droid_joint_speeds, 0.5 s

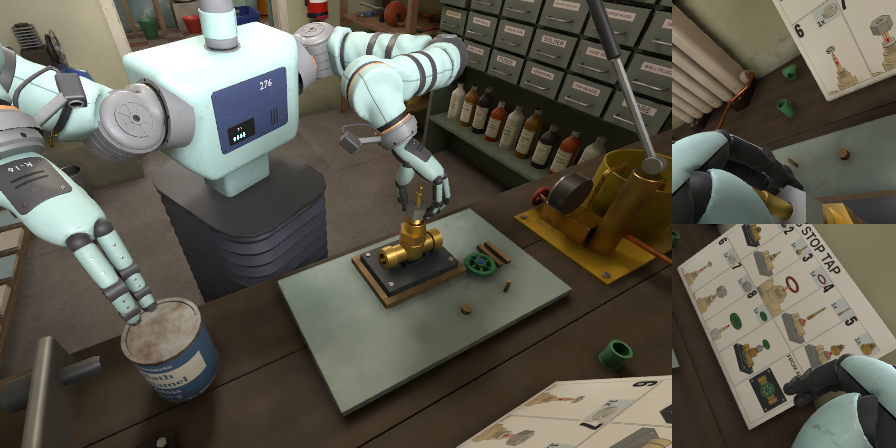R joints 39 137 -25 116 140 -58 32, 392 -407 295, 0 0 -100, 100 0 0, 81, tips 13 -10 103, 18 89 104, 3 90 105. L joints 95 33 -66 105 102 -127 144, 487 -5 166, 2 -4 -100, -97 -22 -1, 24, tips 13 -20 104, 21 -57 105, 4 -57 104. Torso joints 259. Base. Camera 679 -439 533, -49 58 -66, 77 63 -2

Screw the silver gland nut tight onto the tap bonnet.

[0.00, 0.00, 0.00, 0.00, 0.00, 0.00, 0.00, 0.00, 0.000, 0.000, 0.000, 0.000, 0.000, 0.000, 0.000, 0.000, 0.000, -0.01, 0.01, 0.04, 0.01, 0.00, 0.01, -0.08, 0.89, -0.002, 0.013, 0.009, 0.000, -0.004, 0.002, 0.002, -0.006, 0.004, -0.001, 0.000, 0.000, 0.000]
